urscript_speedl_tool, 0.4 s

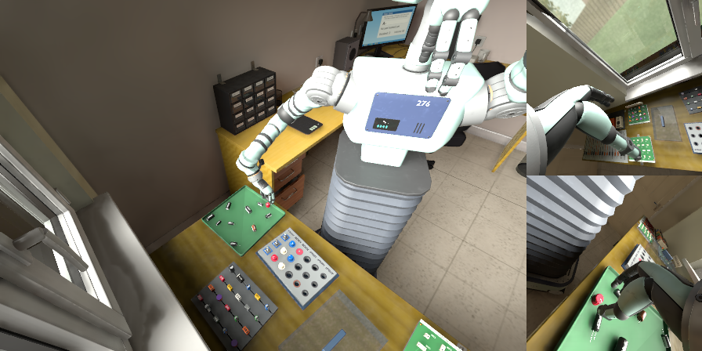R -23 825 685, 0 100 1, 68 0 -73, 24, tips 12 14 105, 13 65 105, 5 36 62. L 217 135 329, 0 100 0, 30 0 95, 81, tips 13 10 103, 18 -89 104, 3 -90 105. Base. Camera 875, -3 70 71, 100 5 0

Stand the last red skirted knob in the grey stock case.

speedl(in_tool([0.001, 0.003, 0.020, 0.00, 0.00, 0.00]), a=5) # right
rq_move(203) # right
set_thumb([0.000, 0.015, 0.000]) # right
set_index([0.000, -0.012, 0.000]) # right
set_middle([0.000, 0.000, 0.000]) # right
speedl(in_tool([0.000, 0.001, 0.000, 0.00, 0.00, 0.00]), a=5) # left
rq_move(0) # left
set_thumb([0.000, 0.000, 0.000]) # left
set_index([0.000, 0.000, 0.000]) # left
set_middle([0.000, 0.000, 0.000]) # left
set_base([0.000, 0.000, 0.000])
